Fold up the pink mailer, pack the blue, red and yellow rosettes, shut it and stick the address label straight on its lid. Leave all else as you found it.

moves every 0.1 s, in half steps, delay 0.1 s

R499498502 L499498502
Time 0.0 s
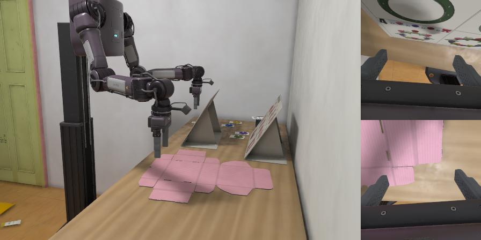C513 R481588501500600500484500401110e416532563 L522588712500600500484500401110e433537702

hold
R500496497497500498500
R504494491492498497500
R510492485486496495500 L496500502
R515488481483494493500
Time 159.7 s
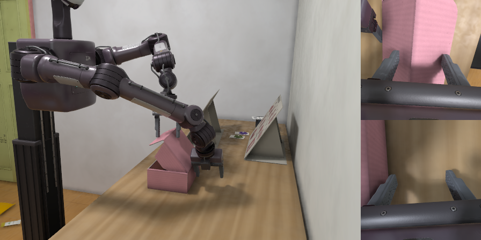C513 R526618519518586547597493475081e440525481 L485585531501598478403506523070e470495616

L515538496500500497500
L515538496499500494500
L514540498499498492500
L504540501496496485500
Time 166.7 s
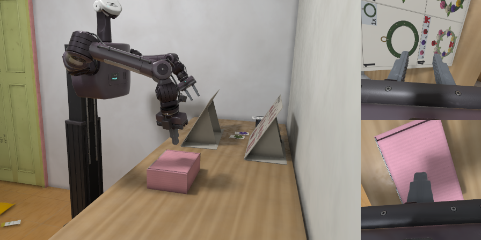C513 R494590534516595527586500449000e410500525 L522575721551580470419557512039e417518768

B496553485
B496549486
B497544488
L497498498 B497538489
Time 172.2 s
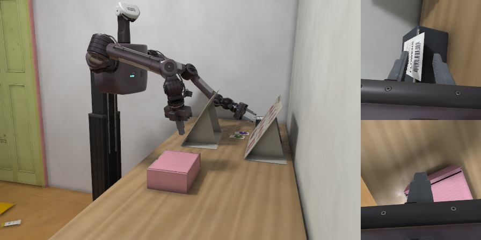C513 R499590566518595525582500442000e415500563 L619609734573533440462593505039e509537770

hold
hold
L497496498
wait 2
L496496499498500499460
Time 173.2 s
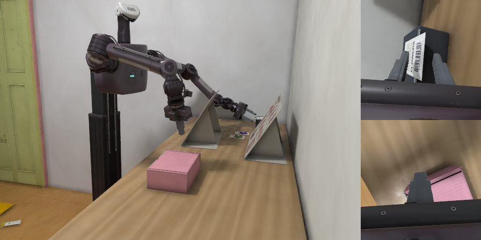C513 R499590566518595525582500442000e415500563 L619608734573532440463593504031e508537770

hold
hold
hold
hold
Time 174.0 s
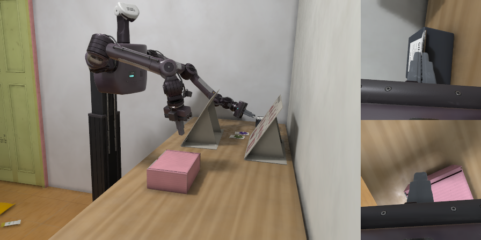C513 R499590565518595525582500442000e415500563 L619606734574530440466594504000e508537770

L490516500
L483512500
L474510502
L463500504
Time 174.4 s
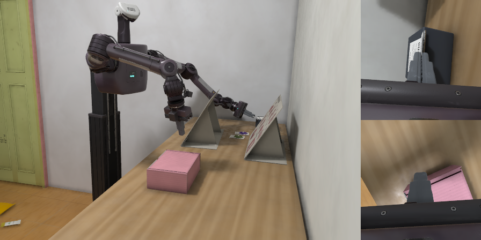C513 R500590565518595525582500442000e415500563 L618606734574530440466594504000e508536771

L457488506
L457474506
L461462504
L456454504500500503500
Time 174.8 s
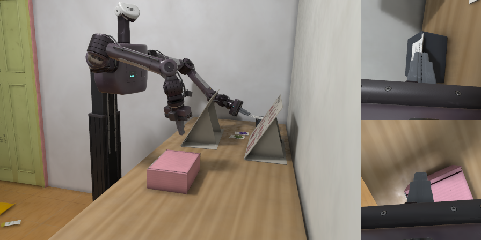C513 R499590566518595525582500442000e415500563 L610602735574532440463593505000e504529779

L448442505501500506500
L439428507501500508500
L434420508500502510500
L445434506500502507500
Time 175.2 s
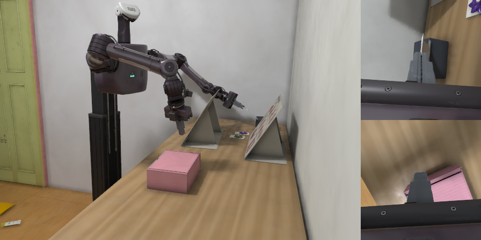C513 R499590566518595525582500442000e415500563 L597587737572537441458591505000e485519796

L472468502
hold
hold
hold
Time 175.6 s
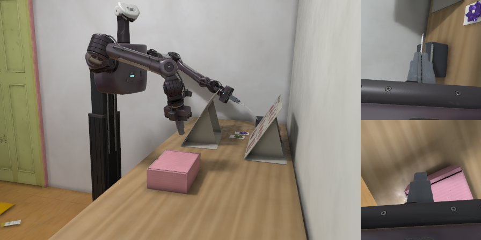C513 R499590565518595525582500442000e415500563 L594583737571538441457590505000e480518798

hold
hold
L494496501
hold
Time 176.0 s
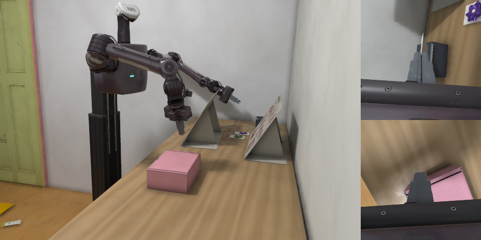C513 R499590566518595525582500442000e415500563 L594583737571537440457590505000e480518798

hold
hold
hold
L458476515505504506500
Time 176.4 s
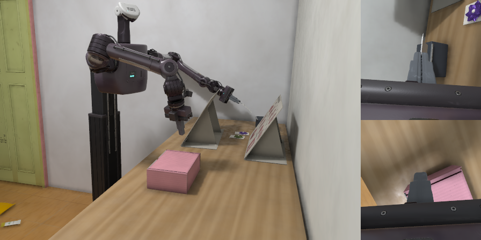C513 R499590566518595525582500442000e415500563 L594583737571538440457590505000e480518798

L421454530509510511500
L406442537510512510500
L406446534511512512500
L408448534511512512500
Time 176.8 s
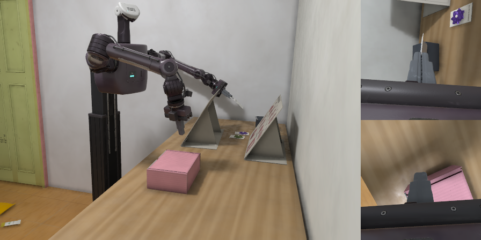C513 R499590566518595525582500442000e415500563 L578574744564546439451586514000e465516804

L408448534511512512500
L408446534511512512500
L407446535511514512500
L406446537511514512500
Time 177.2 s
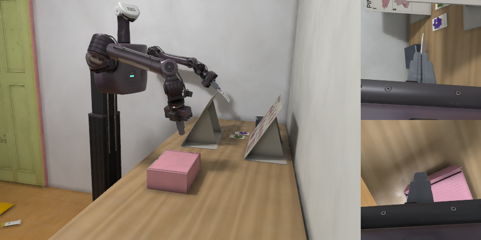C513 R499590566518595525582500442000e415500563 L559563751554557438445580525000e447509805

L406446534511512512500
L406446534511512512500e438462481
L414450533509512511500
L445468520504508508500
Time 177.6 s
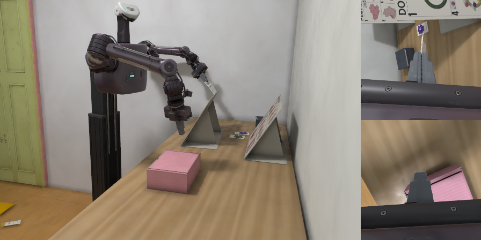C513 R499590565518595525582500442000e415500563 L539552759544566439441572536000e431500802

hold
hold
hold
hold
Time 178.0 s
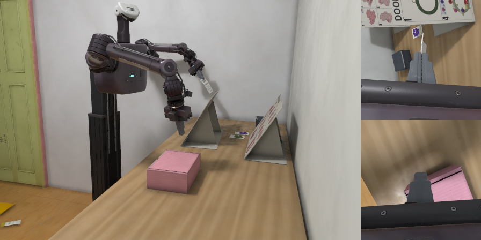C513 R499590565518595525582500442000e416500563 L535549761540568439440570538000e427497800

hold
B500498501
B500493504
B499485507
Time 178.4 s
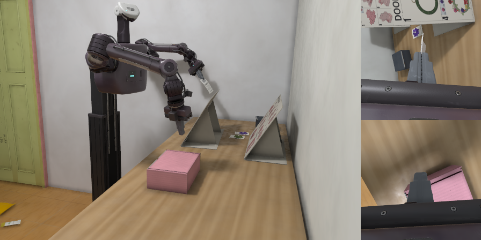C513 R499590565518595525582500442000e415500563 L534549761540568439440570538000e427497800

B498477511
B498469515
B498462518
B498455521
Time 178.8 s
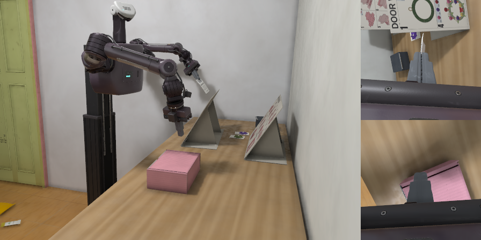C513 R498590560517595526584500445000e414500555 L525549756543568440439570536000e418497792

B498449524
B498445527
B498441529
B498437531
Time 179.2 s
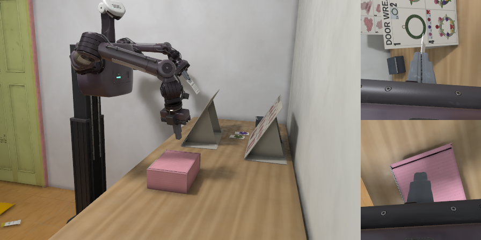C513 R496590547515595527588500452000e413500538 L508549745547568444436570531000e399497774

B498434532
B498433533
B498432533
B498431533
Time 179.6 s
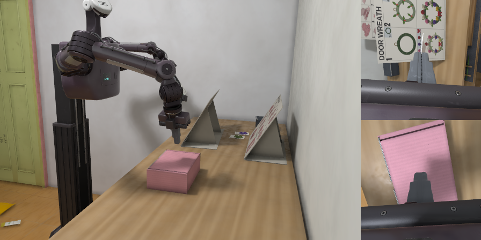C513 R495590532512595529592500461000e413500514 L487549730553568449433570525000e377497749

B498432532
B498434532
B498438531
B498442529
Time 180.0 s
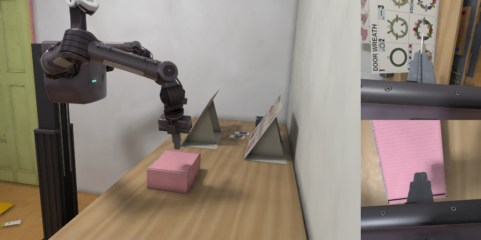C513 R495590516509595530596500470000e416500490 L468549712557568454431570518000e356497720

B498446526
B498451524
B498457521
B498463518
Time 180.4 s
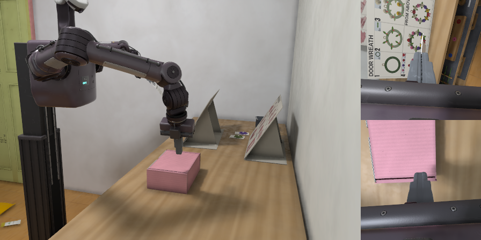C513 R497590503507595530598500478000e420500471 L454549697561568459430570512000e341497695

B498470514
B499478511
B499487507
B500494503
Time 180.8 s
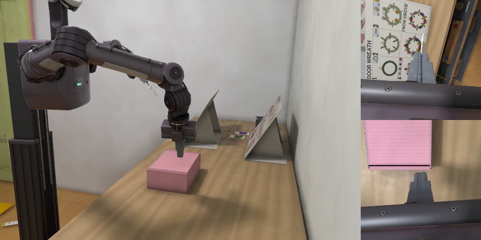C513 R498590497506595531598500482000e423500460 L447549688563568462430570510000e334497680

hold
hold
hold
hold
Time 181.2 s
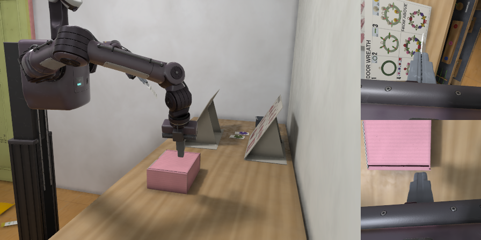C513 R498590497505595530598500482000e423500459 L447549689562568461429570509000e333497678

hold
L523502450497508498500
L551508406491516496500
L559512390491518496500
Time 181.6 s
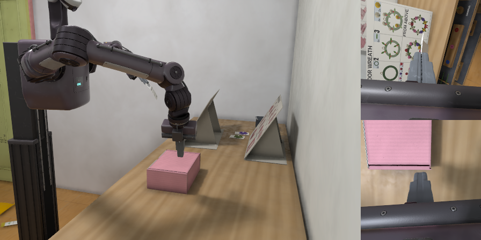C513 R498590497506595530598500482000e423500459 L451550682562566458431571511000e334498679

L559510390491518496500
L557508391489518495500
L555508390490518493500
L554510391490516493500
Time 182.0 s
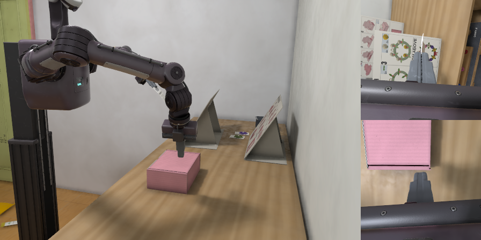C513 R498590497506595530598500482000e423500459 L466553655556560443436575515000e348505691

L555510392489516495500
L554510391491518496500
R499500502 L549512391492518494500
R498498503 L538516390493512493500
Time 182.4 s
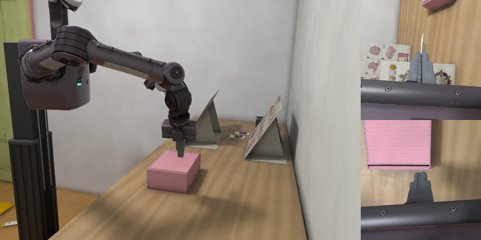C513 R498590497506595530598500482000e423500459 L477555634550554433440578518000e363508697

R497498505500502500500 L527520387495506494500
R494496505497502500500 L518524386497500493500
R494498508497502500500 L511530386499498494500
R495498511497502500500 L507532385499496494500
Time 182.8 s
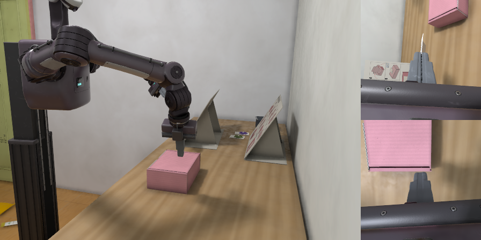C513 R498590498506595529598500481000e423500459 L483560609550550429444581517000e383514700

R495500511497504500500 L506534387500496493500
R496498509 L504534386500496493500e606540474
R496498509497502500500 L504534386500496493500e608542463
R495498511497502500500 L505532384500496493500
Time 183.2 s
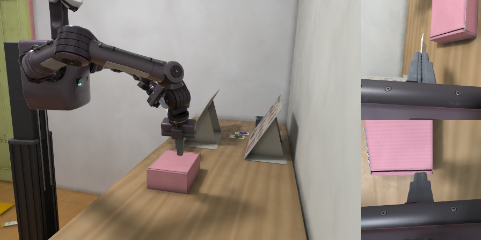C513 R497590501506596528598500479000e424500459 L485568583554547430447584515000e404522696

R496498512497504500500 L504534386499496494500
R496498512 L506534387499496494500
R496498512498502499500 L506534387500496493500
R496498512497502500500 L504534386500496493500e579554404
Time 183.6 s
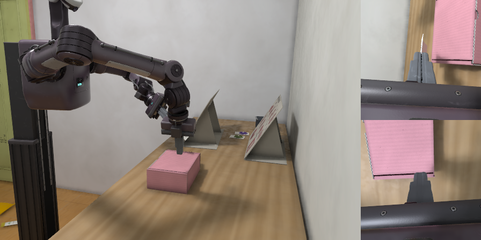C513 R497590503506596526597500477000e425499460 L487575558557544431451586513000e426533683

R497500515497504500500 L504534389500496493500
R501502527497504500500 L504536403500498493500
R504506539494502501500 L500542422499498494500
R509510553491500503500 L497548459497498493500
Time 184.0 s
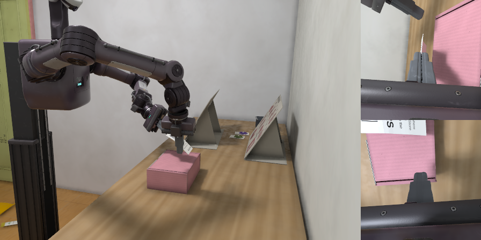C513 R498591508506597523597500474000e426499462 L488583534561541432455588512000e440545662

R511516561488500504500 L493554493499500492500e500524478
R511522561489500502500 L489548509e496516492
R511526554492500501500 L483538510498500496500e493516495
R509530543492500501500 L481532506499500494500
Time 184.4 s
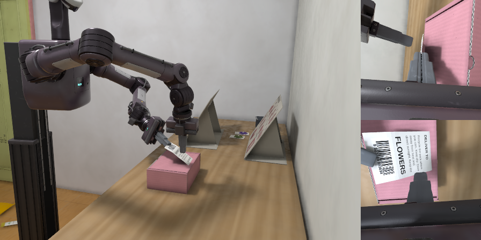C513 R501595520504599515597500474000e435500473 L486593531563537432458590511000e441551656

R506532533493500500500 L485532504499500494500
R504530522494500501500 L486528502499500494500
R501528516 L488526504
R499526509 L491522503
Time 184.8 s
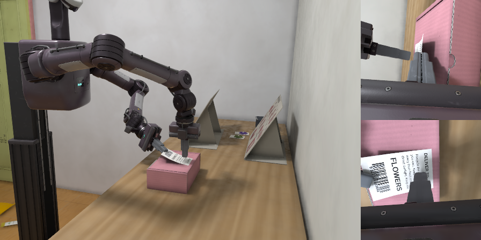C513 R502602527503599510597500475000e441504482 L483600532564535431462592511000e439554655

R499522502 L494516501498500499500
R497518500e506508512 L496508499
R497514500
R497508500
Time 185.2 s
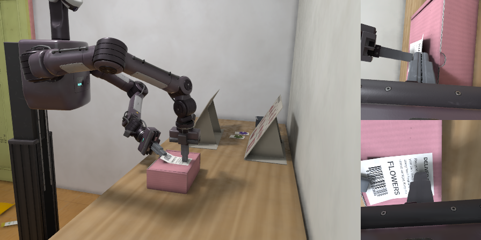C513 R502607527503599510597500475000e442506484 L482603532564534431462592510000e438556654

hold
hold
L497498500500500500512
L497494500
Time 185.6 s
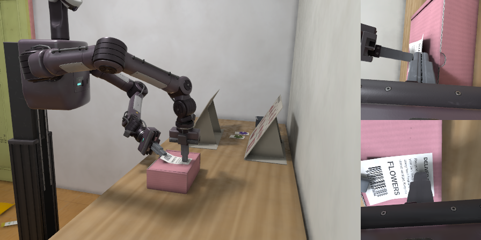C513 R502607527503599510597500475000e442506484 L482603532564534431463592510000e438556654

L494494501
L493494503
L488494511
L482492519
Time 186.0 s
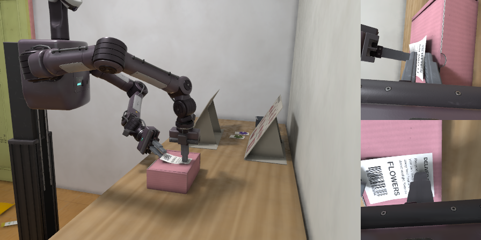C513 R502607527503599510597500475000e442506484 L481602533564534431463592510012e438556654

L475492526502500501500
L474490533504500501500
L491488552515504503500
L511484568527510507500e499430565
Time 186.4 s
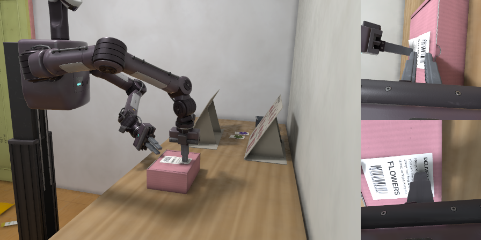C513 R502607527503599510597500475000e442506484 L476601539563536432462591513012e436555660

L521480578534512511500e499414565
L522480581534510511500
L521482575534508511500
L519484567530506513500
